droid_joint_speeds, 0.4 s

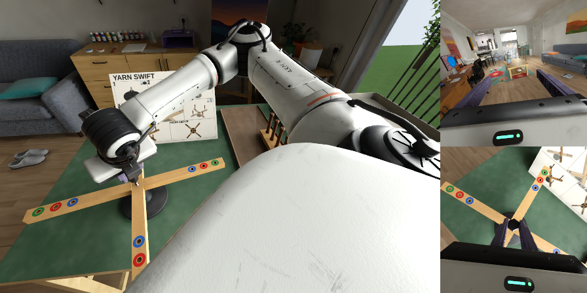R joints 101 40 -107 120 -117 79 96, 496 -168 141, 48 -10 -87, -20 -98 0, 30. L joints -42 19 134 102 -67 89 -40, 2 657 388, 90 42 -7, 43 -91 0, 128. Torso joints 345. Base. Head -55 44. Camera 117 -67 538, 41 -59 -69, -82 -57 0

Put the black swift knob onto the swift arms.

[-0.01, -0.01, 0.00, -0.01, -0.01, -0.02, 0.00, 1.00, 0.00, 0.00, 0.00, 0.00, 0.00, 0.00, 0.00, 0.00, 0.000, 0.000, 0.000, 0.000, 0.00, 0.00]
